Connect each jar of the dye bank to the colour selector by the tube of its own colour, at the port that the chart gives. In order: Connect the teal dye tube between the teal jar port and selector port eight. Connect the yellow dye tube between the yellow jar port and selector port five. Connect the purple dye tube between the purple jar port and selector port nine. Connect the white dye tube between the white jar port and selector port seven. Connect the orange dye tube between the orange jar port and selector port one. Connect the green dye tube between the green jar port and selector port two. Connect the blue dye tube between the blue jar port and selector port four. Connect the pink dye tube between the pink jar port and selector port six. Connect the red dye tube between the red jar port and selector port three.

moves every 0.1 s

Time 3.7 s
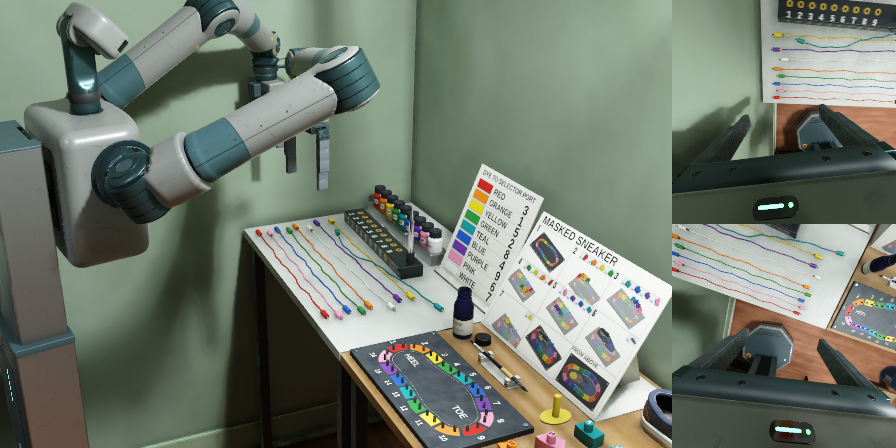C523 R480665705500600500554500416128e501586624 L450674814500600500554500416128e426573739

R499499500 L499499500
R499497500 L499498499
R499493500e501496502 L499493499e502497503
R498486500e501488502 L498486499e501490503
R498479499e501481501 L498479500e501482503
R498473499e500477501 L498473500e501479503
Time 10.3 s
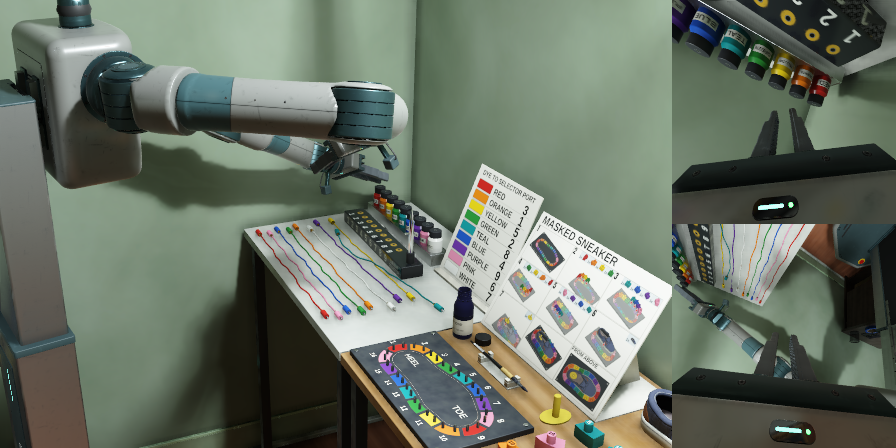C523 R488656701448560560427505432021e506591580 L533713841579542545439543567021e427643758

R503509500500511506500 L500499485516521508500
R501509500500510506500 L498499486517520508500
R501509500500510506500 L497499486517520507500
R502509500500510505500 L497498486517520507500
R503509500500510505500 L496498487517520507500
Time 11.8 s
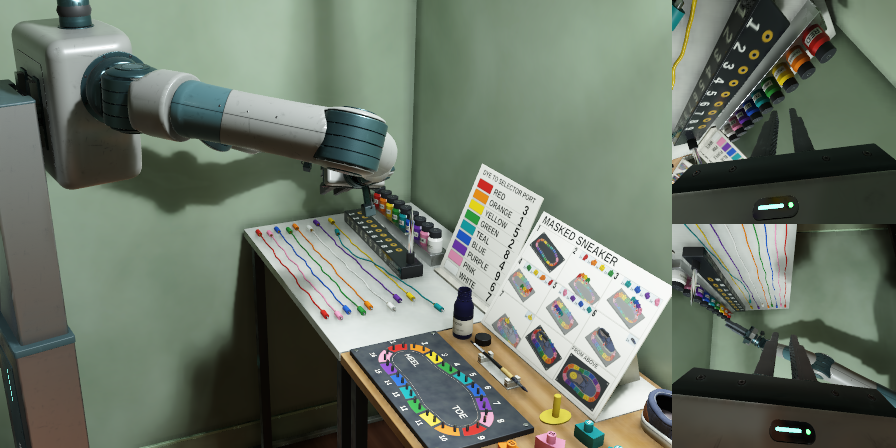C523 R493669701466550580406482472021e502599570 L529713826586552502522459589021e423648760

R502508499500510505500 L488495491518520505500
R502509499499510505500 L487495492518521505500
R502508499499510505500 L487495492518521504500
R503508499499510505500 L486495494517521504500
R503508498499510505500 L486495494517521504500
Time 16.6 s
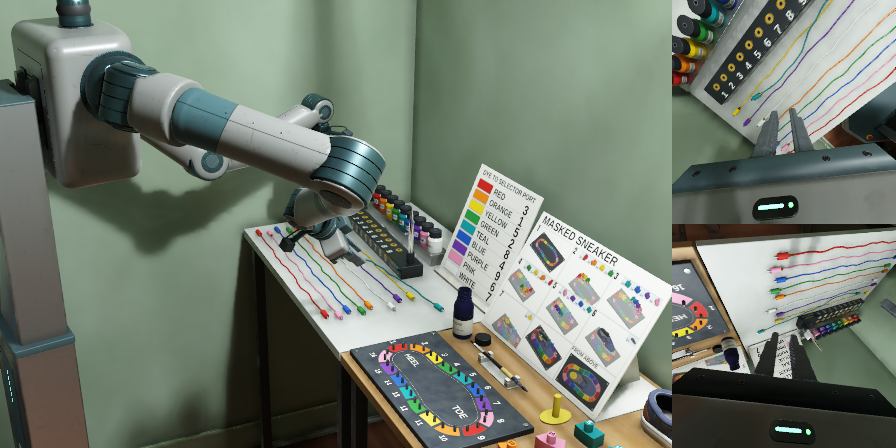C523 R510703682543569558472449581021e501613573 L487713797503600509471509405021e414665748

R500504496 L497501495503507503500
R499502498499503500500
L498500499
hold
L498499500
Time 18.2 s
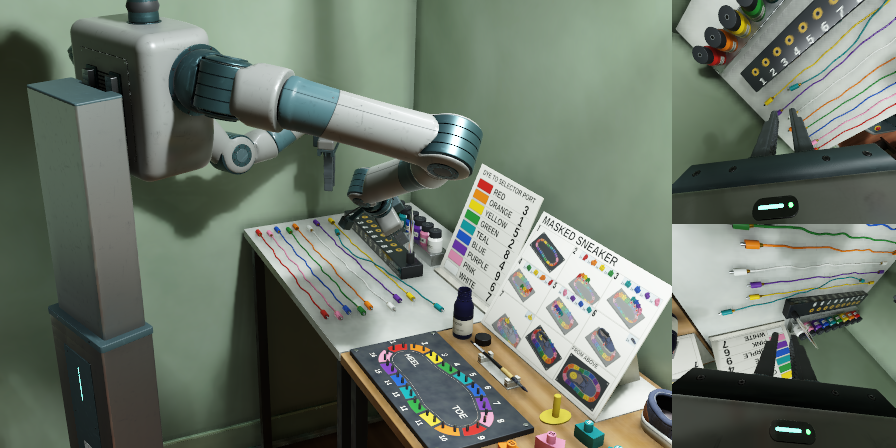C523 R539705719534571562461450577021e547614609 L492714827498599512484511402021e429666764

B542482536
B535485530
B526489523
B516493514
hold
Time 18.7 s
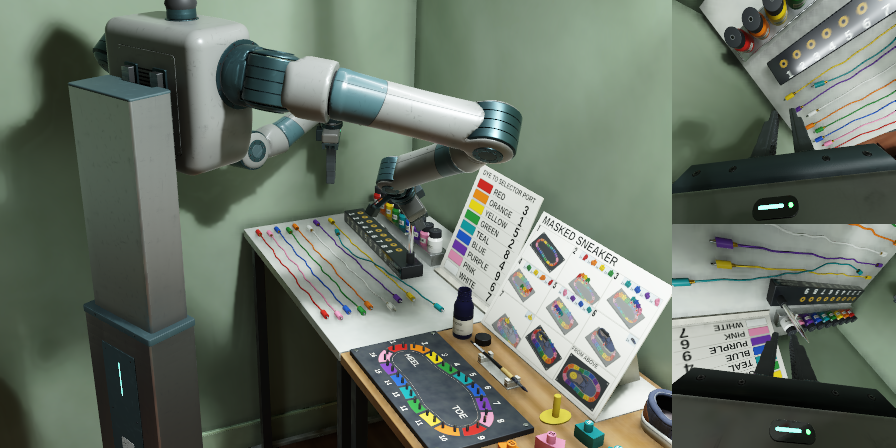C523 R549705737528571565455450574021e569614632 L493714841497599511493511401021e436667773

hold
hold
hold
hold
hold
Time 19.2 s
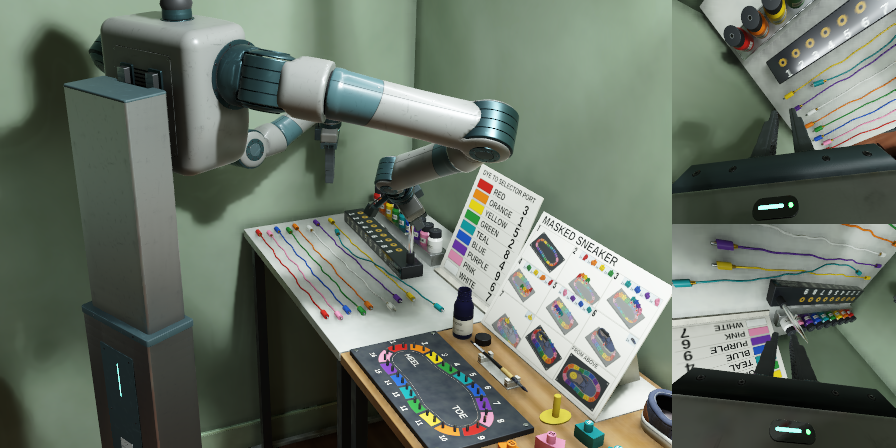C523 R548705737528571565455450574021e569614632 L492714841497599511493511401021e436666774

hold
hold
hold
hold
hold
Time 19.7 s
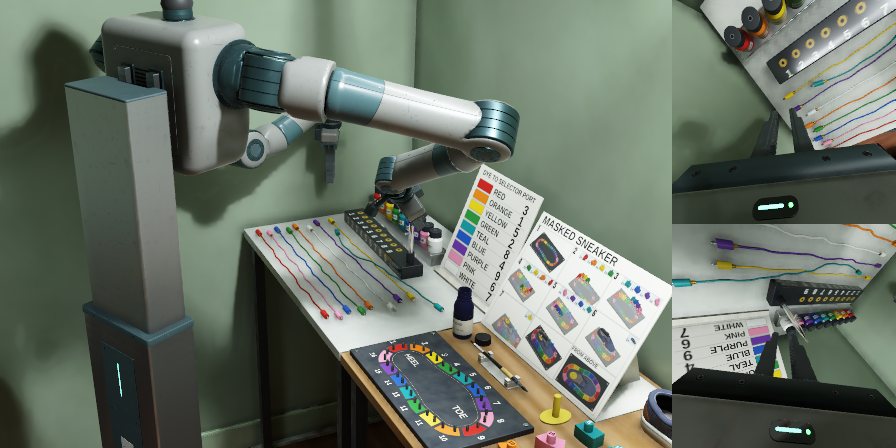C523 R548705736528570565455450574021e569614632 L492714841498599511493511401021e436666774

hold
R499500499499501500503 L497499500501503500500
R500501497499503501500 L494498501502506500500
R501503494498506501500 L491497500505512501500
R503504491496509502500 L489496500507517501500
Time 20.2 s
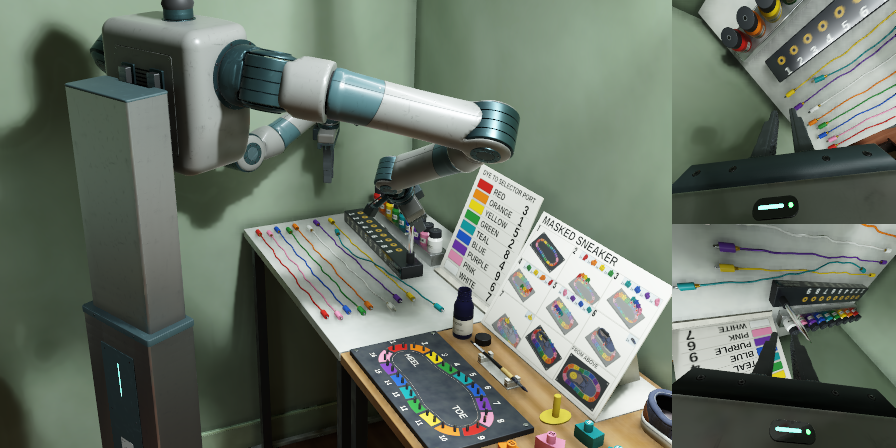C523 R549706735530572562459451577024e569614632 L491713841498599515483515403021e434668773

R504505488494511502500 L490496497509521501500
R506506486493513502500 L491497496510522500500
R507507484492515502500 L495500492511522500500
R507509482491517503500 L500503490512522501500
R506511482490520503500 L503509489510520505500
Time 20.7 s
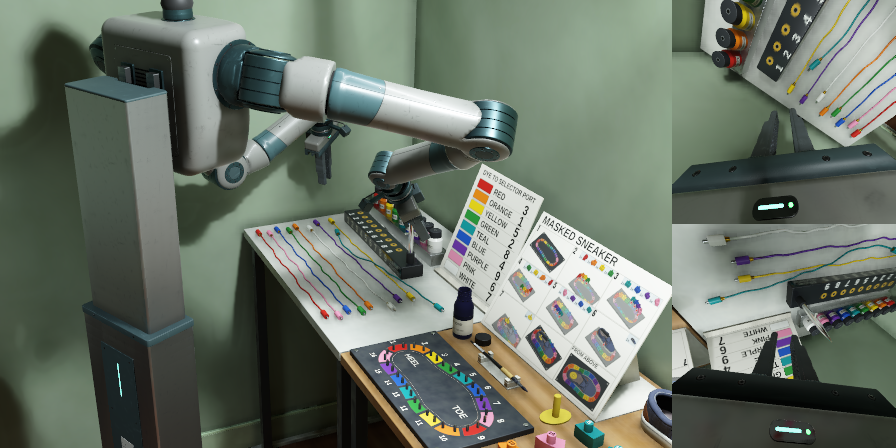C523 R552709728539580546479459589024e569615637 L489713838504595531452529418021e423678769

R505513481489522503500 L506513489508518509500
R503516482489523503500e499509532 L507518489506516513500
R502519482489523503500e498510532 L507520489505515516500
R503521481490524502500 L506520487504514516500
R503523479490524501500 L506520484504515516500
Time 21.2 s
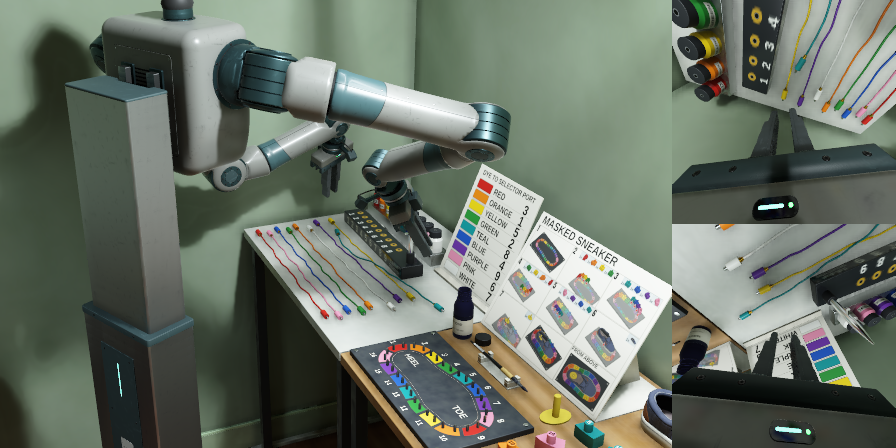C523 R554718720546587517514474595024e569619648 L492722833493591540427522435021e423679768

R504524477490524499500 L506520481504516514500
R505524477489523498500 L507519480505517513500
R505522477489523498500 L505518482506517510500
R505521478489523497500 L504517484507519508500
R504521479490524497500 L500515487508521506500
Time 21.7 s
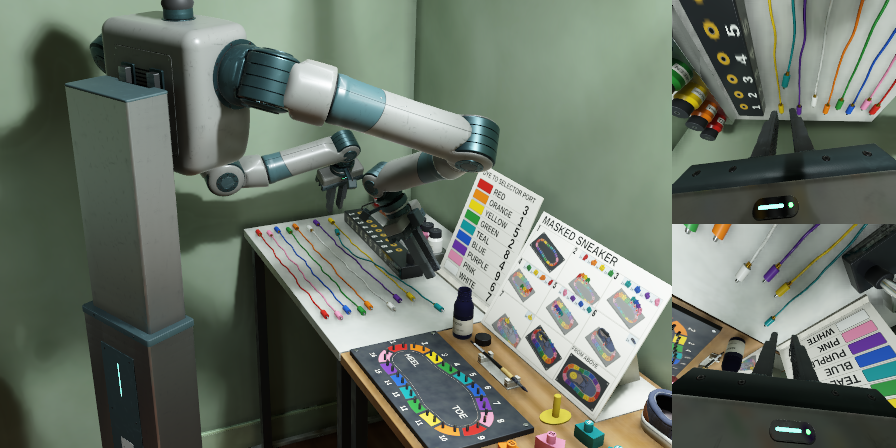C523 R557729710549586485548488587024e566628658 L495730825489585551410513459021e423680765

R504521481490524497500 L498512487508522504500
R503521483489523496500e488519525 L498513486508519505500
R503520485489521496500 L500514485508516507500
R502515489489517496500 L503514488508511509500
R501510491490514496500 L505513490507506509500
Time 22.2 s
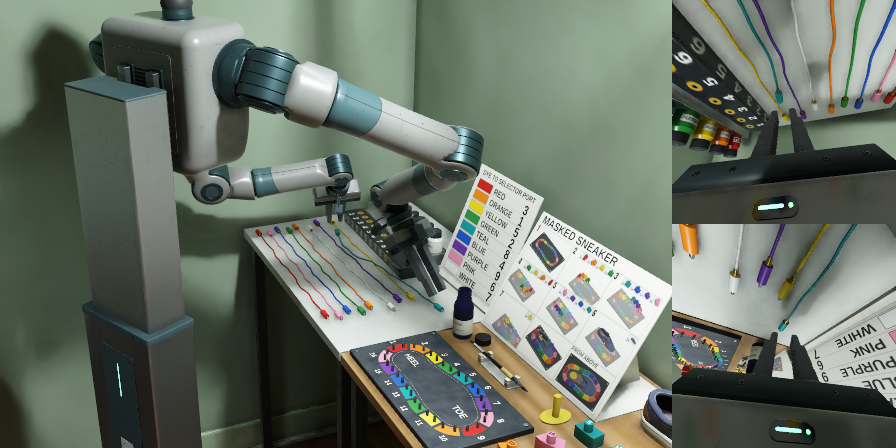C523 R559738703544578456573498568024e560637668 L496737819495577563401506485021e415685762

R499505495492509497500 L505508493505502507500
R499502497495506498500 L503505496503501505500
L501502498501500503500
R498499499
hold
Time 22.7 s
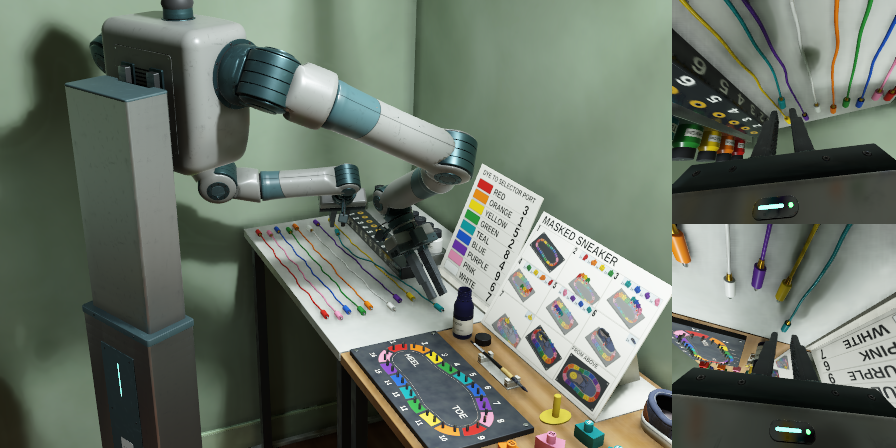C523 R559739702542574448578500563024e557640673 L498739818490574566401500486021e420683760

hold
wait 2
R499502500 L499502500
R499505500 L499506500500500500497
R499510500 L499510500
R499512500 L499512500
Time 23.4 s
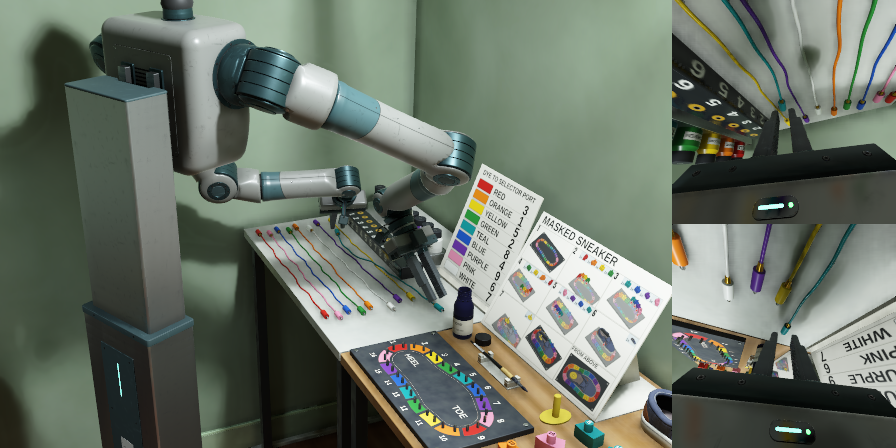C523 R559741702542575448578500563024e557641673 L498741818490575566401500486018e420683760

R499512500 L498511500
R498510501 L497510500
R498507501 L497507500
R499504500 L498505499
hold
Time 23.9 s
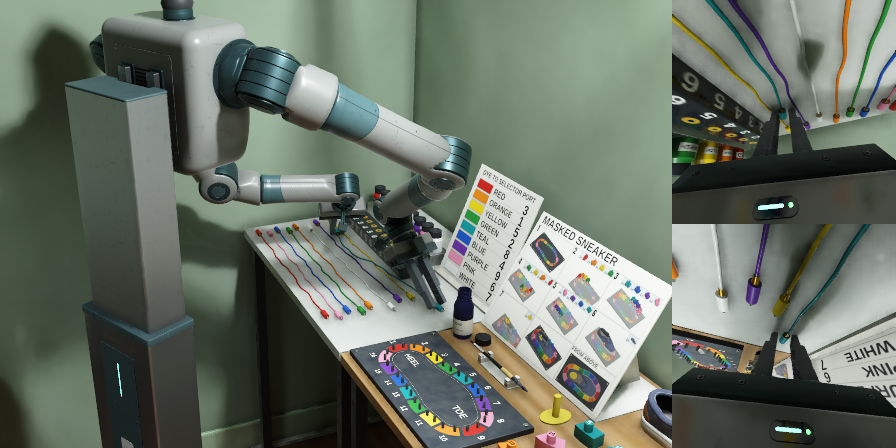C523 R559746702542574448578500563024e555644674 L497746818490575566401500486018e420683760

hold
L499499500
R498498500500500500476 L499499500500500499482
hold
L498499500
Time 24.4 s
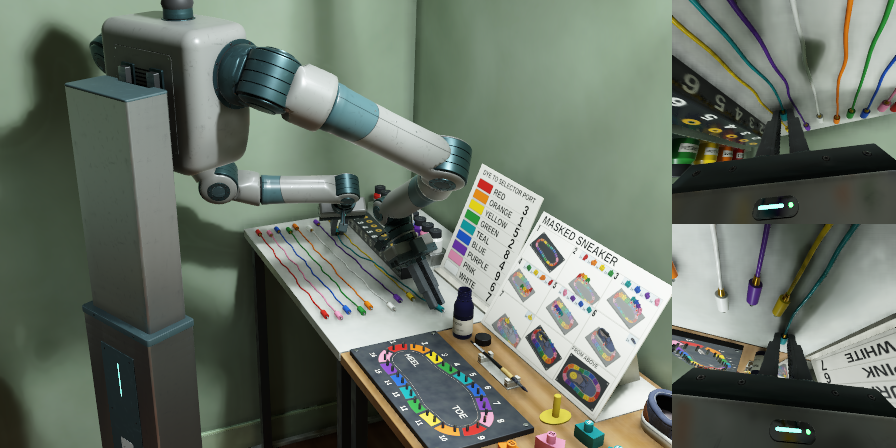C523 R559746702542575448578500563013e555644674 L497746818491575566401500486012e420684759

R499499500
hold
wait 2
R498491502502501499500 L499491498500499498500
R495483505504503499500 L500483497500498495500
R491474509510507498500 L500474495499495488500
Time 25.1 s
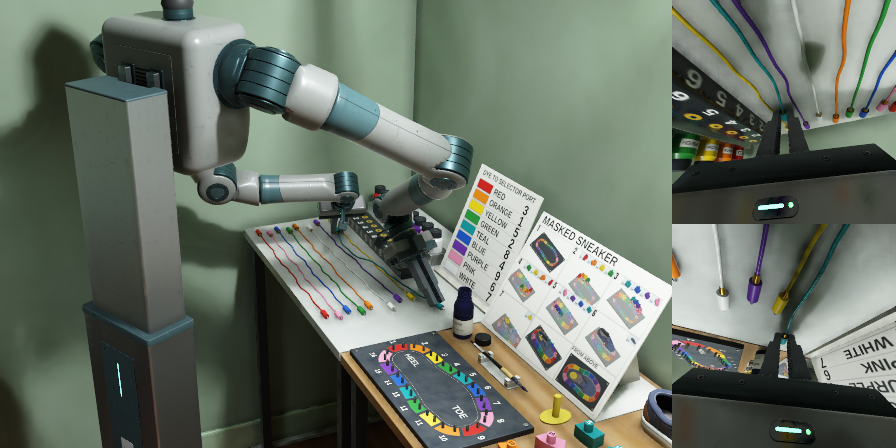C523 R559744703542575449578498562013e556643673 L498744818492575566401503485012e419684759

R486471513515511498500 L498471494499492481500
R483471515518513498500e513484483 L497472494499490475500e474516489
R481473517520514498500 L498475494500490473500
R481476517521515498500 L498478495499490472500
R481479517521516498500 L498479496498490471500
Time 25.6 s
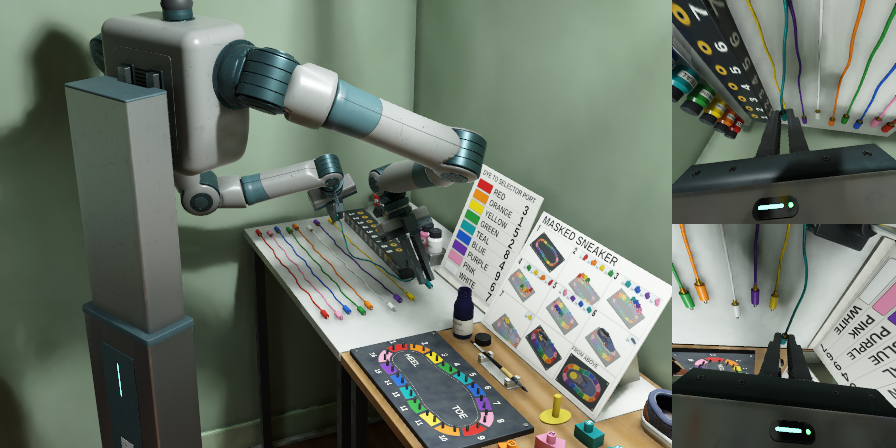C523 R552732710536586464588481543013e561637665 L497732815510576564411536471012e407691755

R480480518521515498500 L498480496497490471500
R479480518521515498500 L497480496496490471500
R479479519522515498500 L497480496495491471500
R479478520522516499500 L497478496494492471500
R478477521522515499500 L497477496492493472500
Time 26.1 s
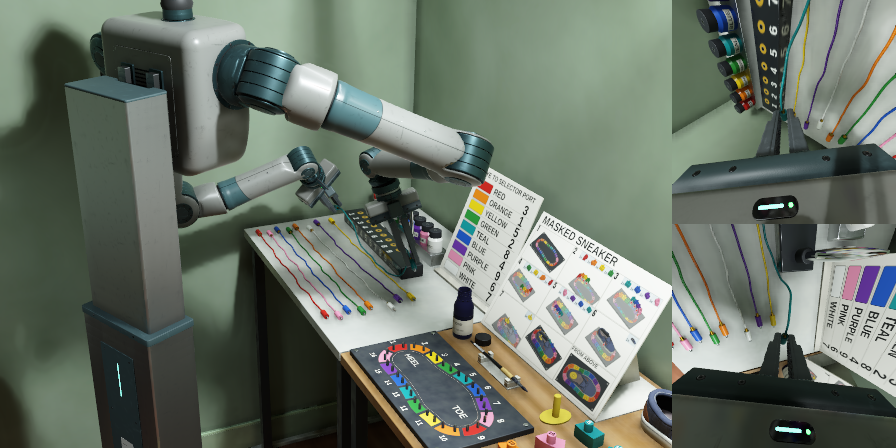C523 R543723718533594487594469512013e563636657 L497723813534570562441568456012e394696747

R479475522522515499500 L497475496490494472500
R478473524523515498500e499503494 L498474497488496472500
R479471525523516499500e498503498 L498472497487497473500
R479471525522515499500 L498470498485498473500
R480470526522515499500 L499469498484499474500
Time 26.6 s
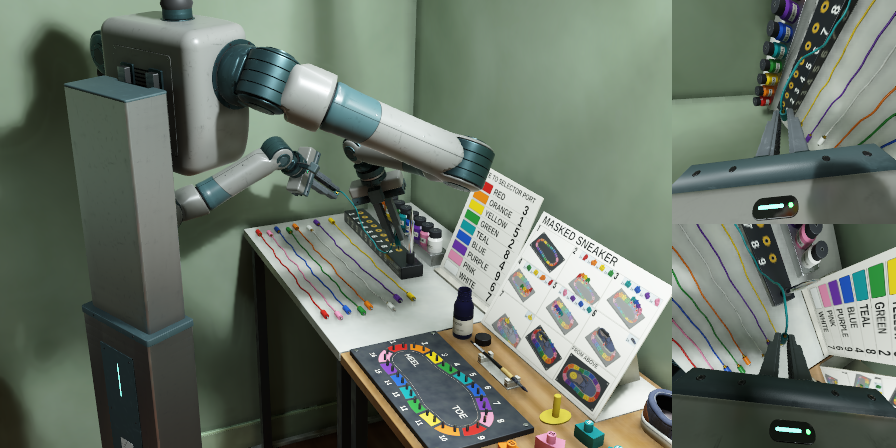C523 R534711729534593511592469478013e562638655 L496712811559562553475575439012e384698743

R481469528522515499500 L501468498482501475500
R482467530522515499500 L503467499481502476500
R485467532521515499500 L506467500479503478500e492498516
R489468533521515499500 L509467501478503480500
R494470536521515499500 L514469503476504482500
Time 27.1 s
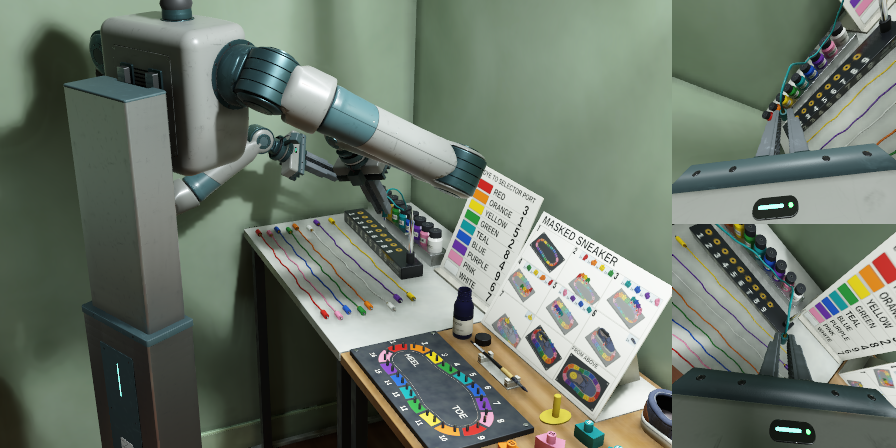C523 R527697743540585533583480448013e559643660 L499698811580550534499558418012e378698747

R501472538521515498500e491510521 L520471505474505486500
R509479542520515498500e490509521 L530476508472506491500
R517488545519515497500e489510520 L540483510472506496500
R522507546516515497500e486515519 L551496510473505502500
R524525544512514497500e483520519 L559509508476503508500
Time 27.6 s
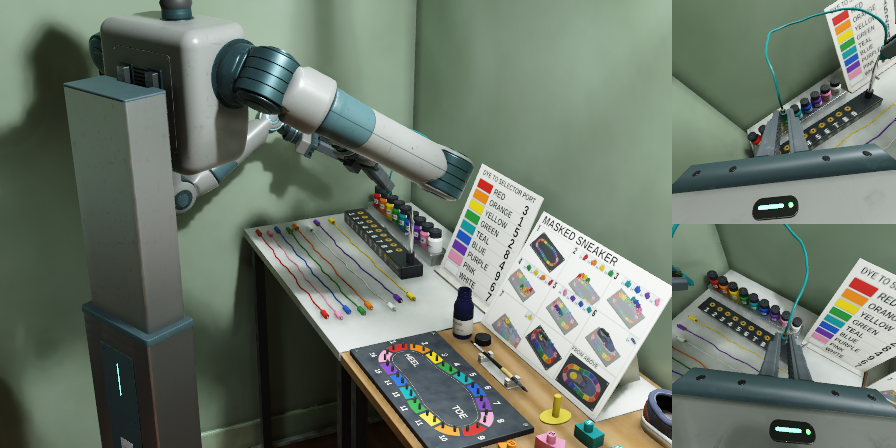C523 R532690762552573545567497426013e554648669 L513689815587548507497519402012e393691763

R518544538508511497500e478525519 L560521504482500512500
R510557532505508497500e474528518 L557531500489497513500
R502564524502506498500e472529516 L550539497495494513500
R498565519501504498500e471528515 L544542495498494511500
R496559513500502499500e475523512 L535541496500495508500
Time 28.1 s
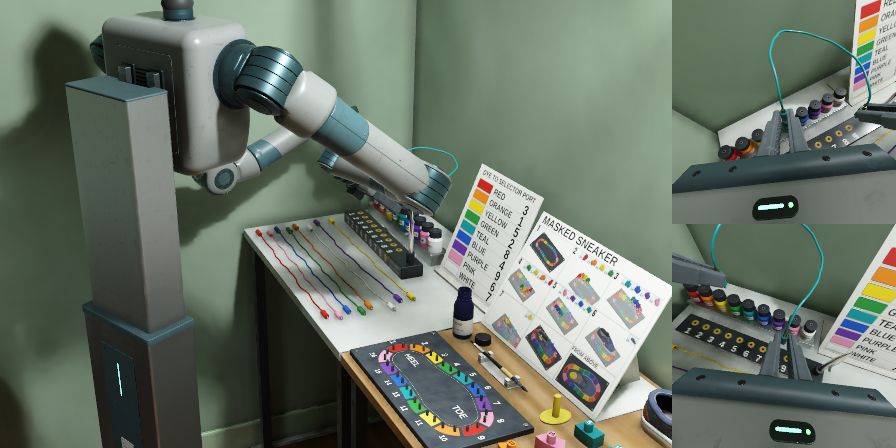C523 R537714776561567542556500417013e542660678 L539703816578563499499499400012e419681769

R495549509 L527537497501496505500
R496535505499500500500 L517529499
R497522503 L510519498
R498511501 L503510499
L500503499
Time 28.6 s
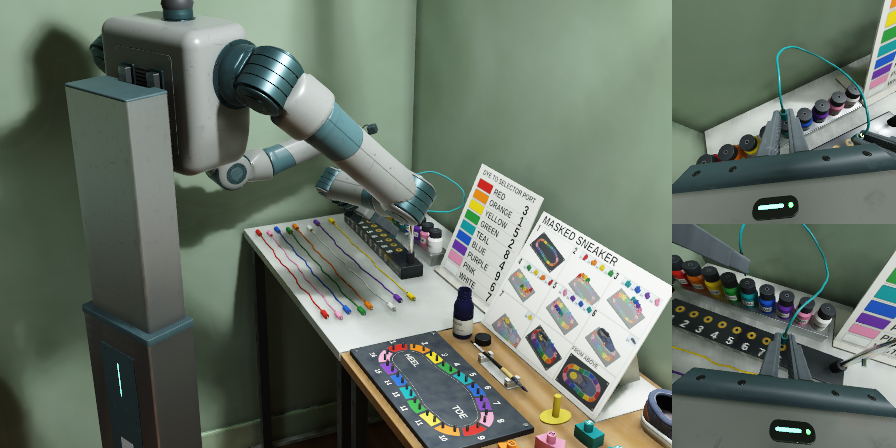C523 R537729779562567541555500417013e536666680 L547715815575567502503500400012e426677767

hold
hold
hold
hold
R500499499
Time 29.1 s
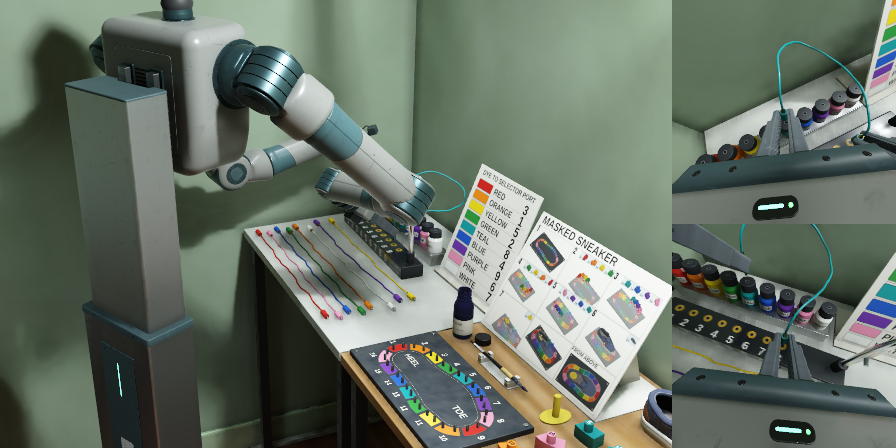C523 R536730779562567541555500417013e536666680 L547716815575567502503500400012e426677767

L500498500
hold
hold
hold
hold
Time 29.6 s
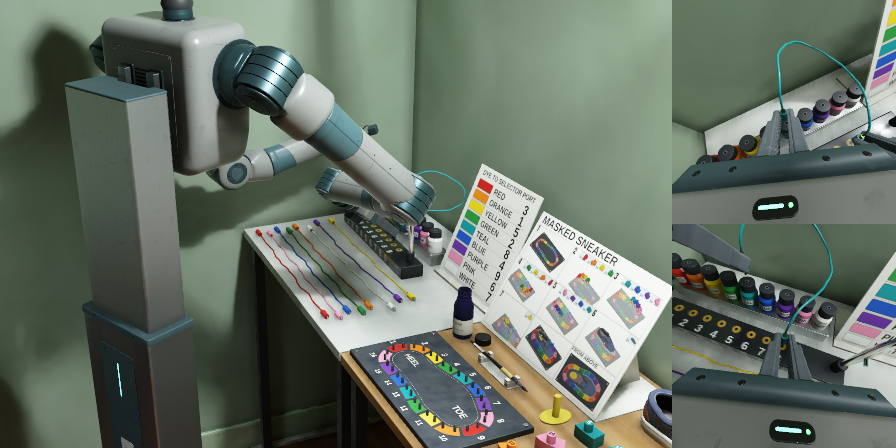C523 R537730779562567541555500417013e536666680 L548716815575567502503500400012e426677767

hold
R499501499501500499500 L499501498
R498503500 L498504498
R498506500 L498507498
R498507500501500500500 L498507499
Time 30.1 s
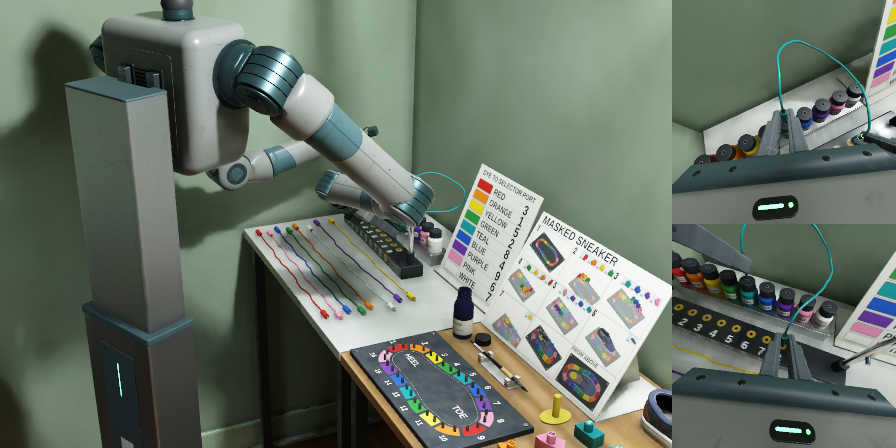C523 R536731779562567541555500417013e535667680 L548717815575567502503500400012e426677767

R499508499 L499508499500500501500
R499508499 L499508499
R500508499 L499509499
R499511500e497501504 L499511499
R499512500 L499513499499500500500
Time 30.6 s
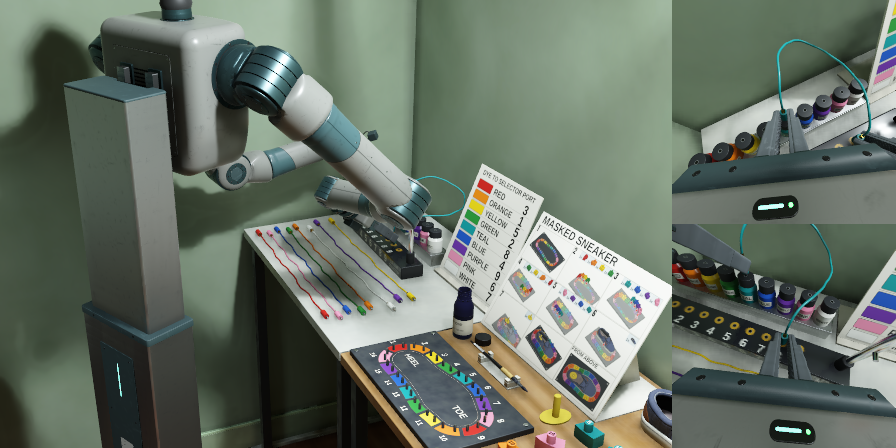C523 R536734779563565542555500417013e534668679 L547720815575566503503501400012e426677767

R499514500 L499515499
R499514500 L499515499
R499511500 L499514499
hold
L499510499
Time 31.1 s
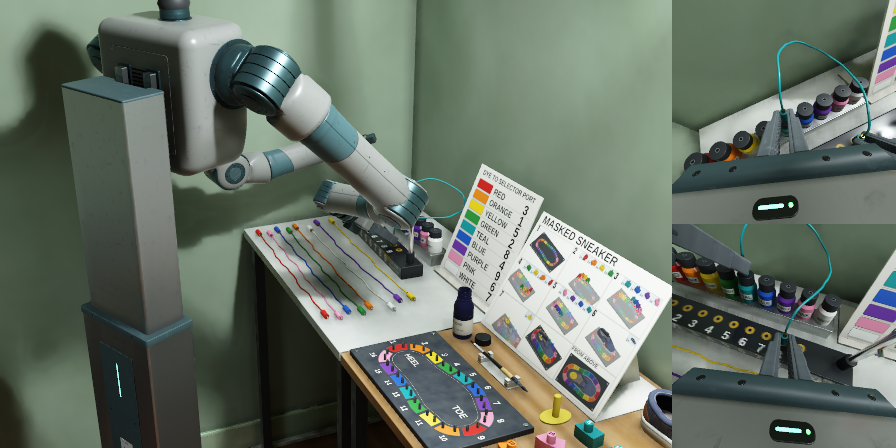C523 R536735779564564542555500416013e533669680 L547721815576565503503500400012e426677767

R499507499 L499507499
R499503499 L499503499
R499500499 L499500499
R499498499 L499498499
R499497499 L499497499
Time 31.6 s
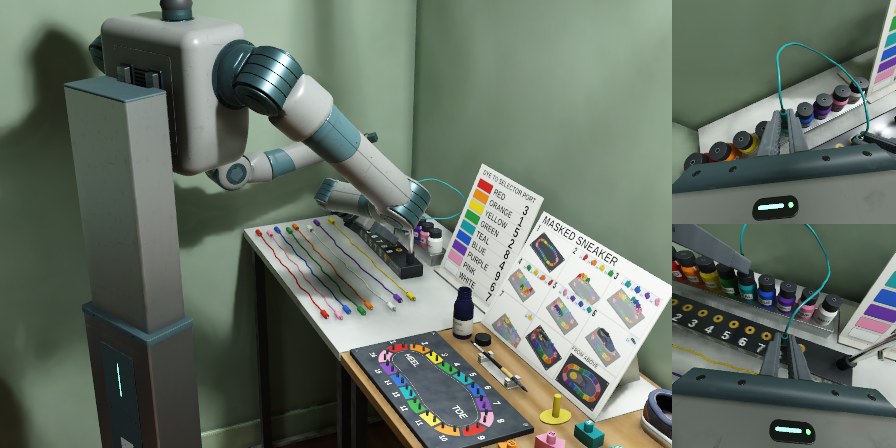C523 R536735779563566542555500417013e534668680 L548721815575567502503500400012e426677767

hold
hold
hold
hold
R498497499500500499510 L499497499500500500510
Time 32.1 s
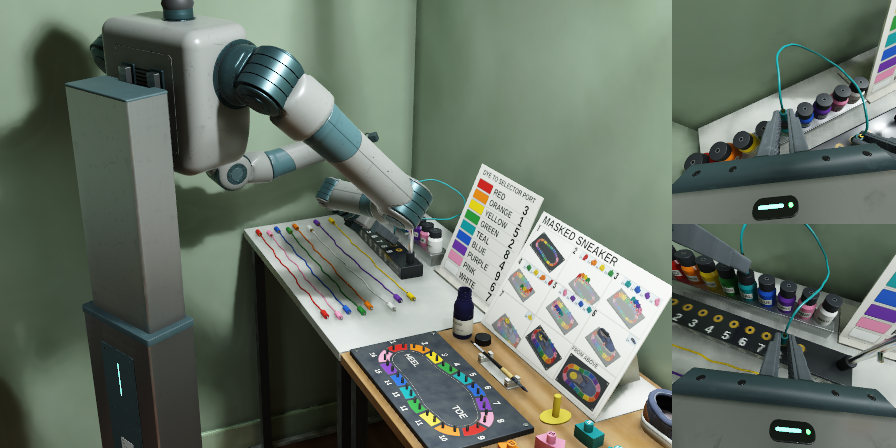C523 R537735779562567542555501417013e534668679 L548721815574567502503500400012e426677767

R498497499500500499509 L499497499500500500509
hold
hold
R497498498500500500505 L495497500
R493494496 L489492500
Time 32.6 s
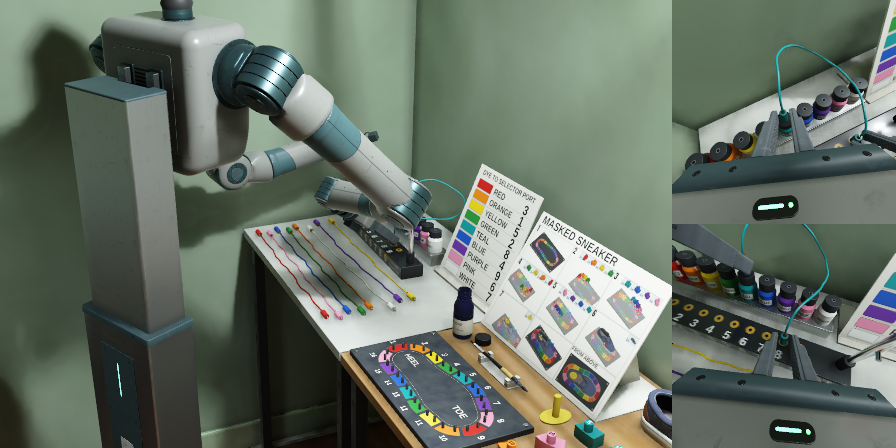C523 R536735779562566542555500417027e534668679 L547721815574567502503500400021e426677767

R486485490 L477482499
R477475484499499500500e506497496 L464469498
R474471479496496500500e510493494 L453458498
R478474477493491501500e515488493 L447451498
R487481475489487501500 L444449498
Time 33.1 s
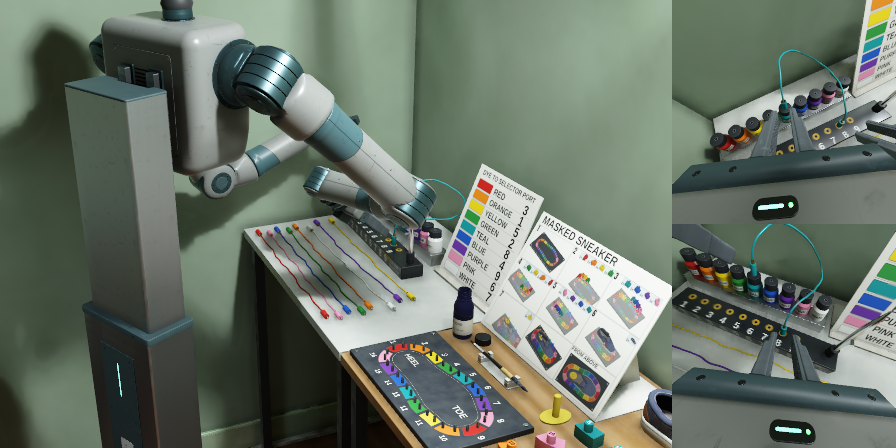C523 R528725772560568542559498420027e537666677 L532707815574567502503500400021e414684766

R495487473488484500500 L443449498e470508508
R503493470486482500500 L447455499502502503500
R509497467484479501500 L453465502506506506500
R513500465481477501500 L461482507512510509500
R515502465479476502500e533462477 L469499513516513511500
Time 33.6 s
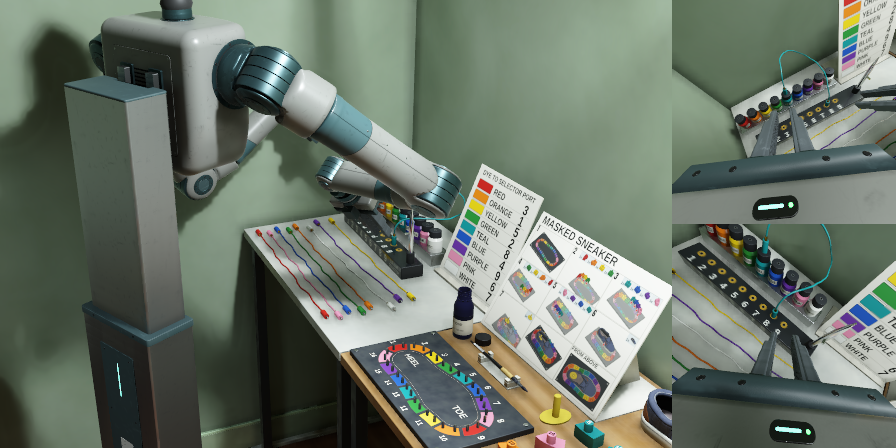C523 R529722759547578541580482443027e550656666 L510689816570571504498507400021e401685773

R515504466478477501500e528462484 L476515516519515512500
R514504468477479501500e523464492 L482527519521515513500
R512504469476480501500e518468499 L485535519522514514500
R511504470475481501500 L487539518523512516500
R510504470475482500500 L489540516523510517500
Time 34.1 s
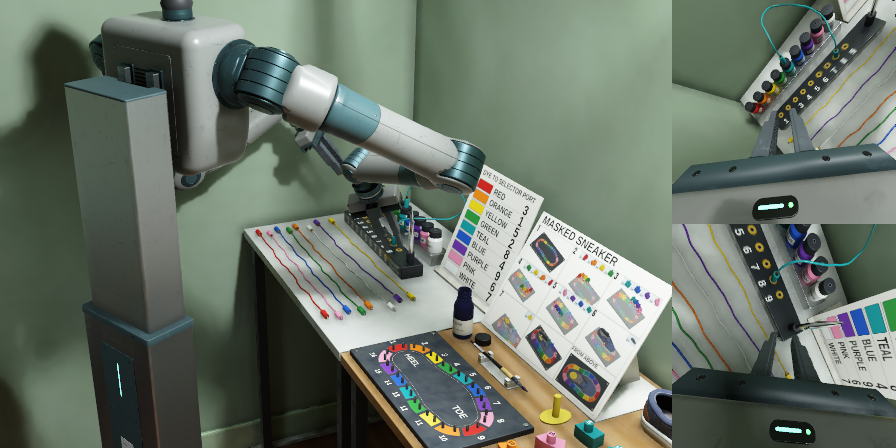C523 R535724745534591525593470481027e560640662 L502701824556582515472535410021e393682782

R508503471476483499500 L490540515523508519500
R506503472477483498500 L492538513521507521500
R505502473478483498500 L492534513520507523500
R505503473478484498500 L493529512518507525500
R505503474478484498500 L493525512516507526500
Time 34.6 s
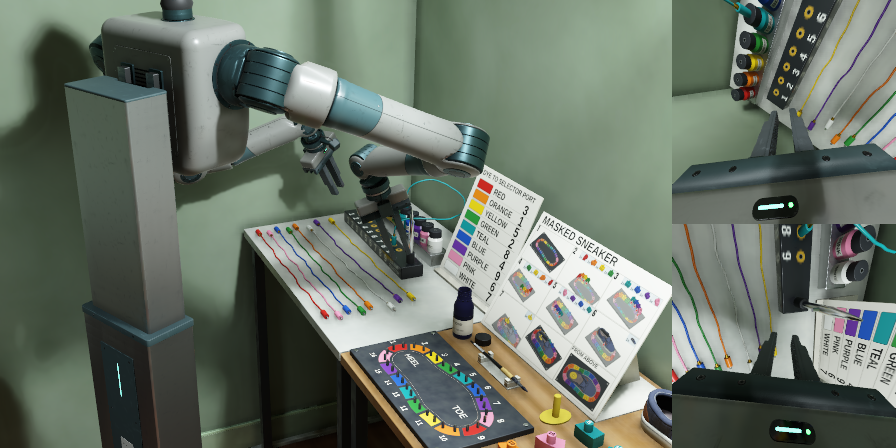C523 R539726732533594501593467518027e562634666 L498718830530588537448548429021e397679785

R504503475478485499500 L493521511514507527500
R504502477478485499500 L493517511512507528500
R503503478477486499500e495494526 L493514511510508529500
R504504480476486499500 L493511511508509529500
R504507482475487500500 L493511510507509528500
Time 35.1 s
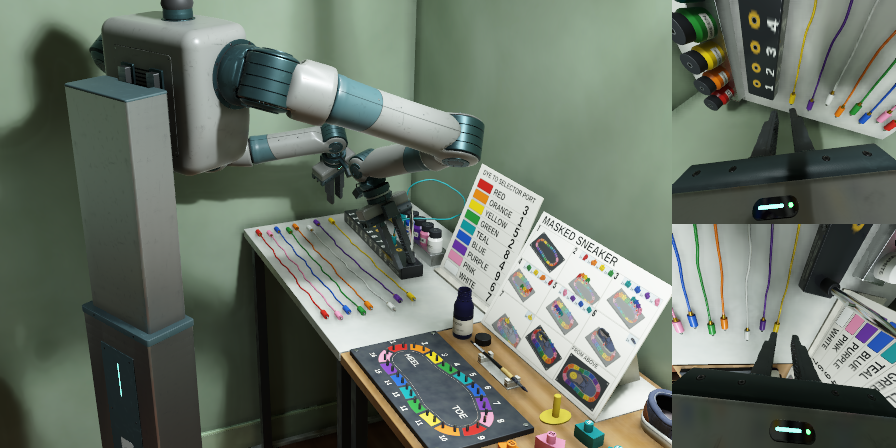C523 R541728722537590477584478549027e561631676 L496727835497586551422530445021e413671788

R504510484475488500500 L493512509506510528500
R503514487477489500500 L494516507505510525500
R502520490481491500500 L494521506504509521500
R501521493486493500500 L495523504503506515500
R500518495492496500500 L497519502502504509500
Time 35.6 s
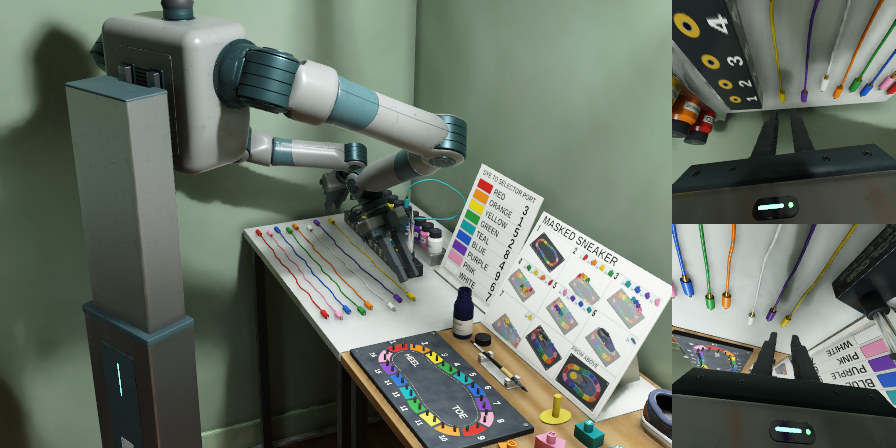C523 R543736717542579455575498566027e554636688 L493735839475576560409503458021e428665784

R500511498496498500500 L498512500
R499505499499499500500
hold
hold
hold
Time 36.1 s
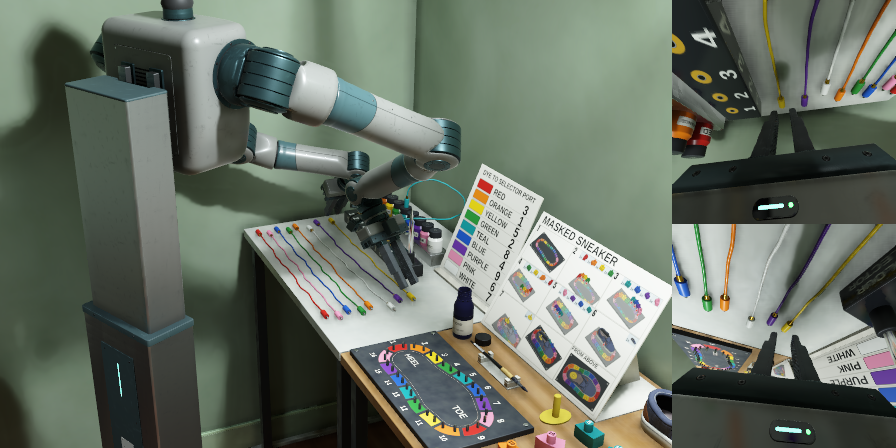C523 R543739716543577453574500568027e552638689 L493739839473575561408500460021e431665782

R500503501 L499503500
R501507503 L500507500
R501511503 L500511500
R501513502 L500513500
R500512500 L500513500
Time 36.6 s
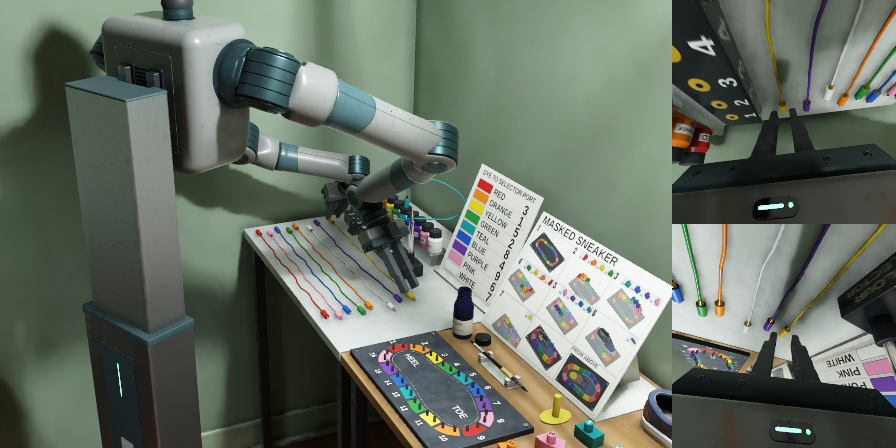C523 R544743717543577453574500567027e550640690 L494743840473575561408500460021e433664780

R499511500 L499511499
R499507500 L498507500
R499504500 L499504499
R499501500
hold
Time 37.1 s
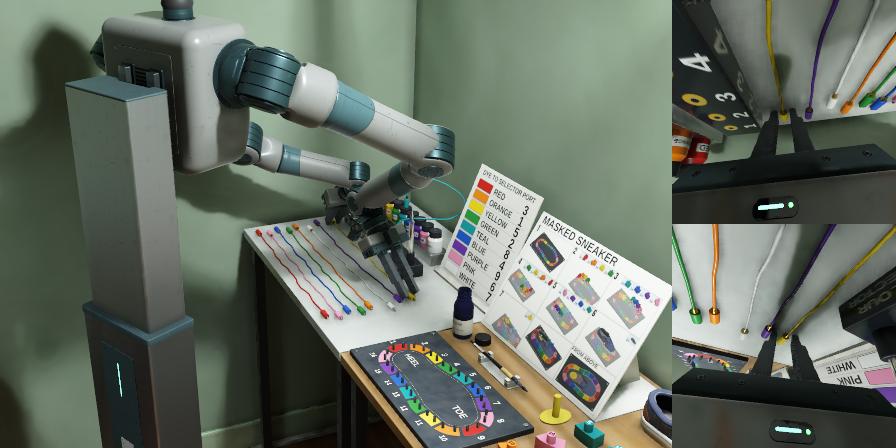C523 R544746717543577453574500568027e549643691 L494746840473575561408500460021e435664778

hold
R499499500500500500474 L498499499500500500479
hold
L498499500
hold
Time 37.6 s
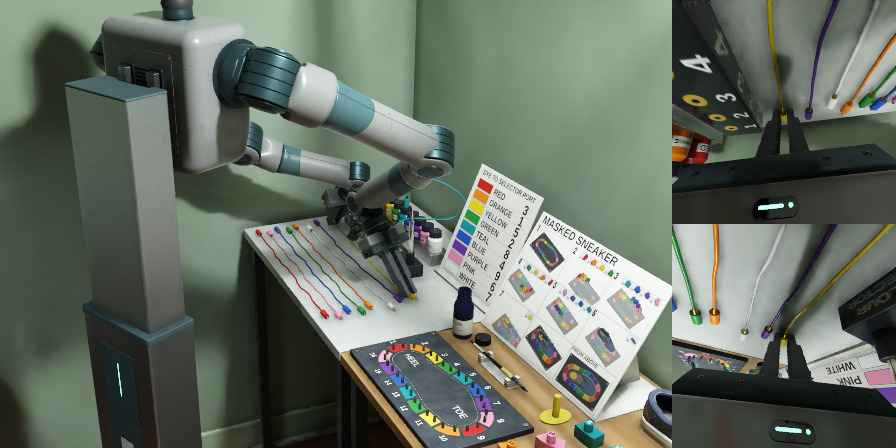C523 R544746717543577453574500568013e549643691 L494746839473575561408500460012e435664778

hold
hold
R498491501502501499500 L498490498500499498500
R496483504505502498500 L499482497499497496500
R491473509512505497500e513483493 L499472495496494491500
R485469514519507496500 L498468494493490487500
